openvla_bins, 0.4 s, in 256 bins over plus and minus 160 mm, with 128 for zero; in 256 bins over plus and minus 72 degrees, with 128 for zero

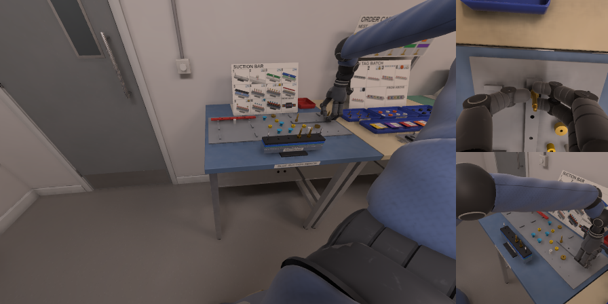R 569 -197 889, 1 78 62, 9 62 -78, 2, tips 0 -14 158, 15 10 159, -15 12 160. Base. Camera 427, 0 -78 -63

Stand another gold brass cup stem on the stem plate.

126 125 124 128 128 128 0 128 128 128 128 128 128 128 128 128 128 128 128
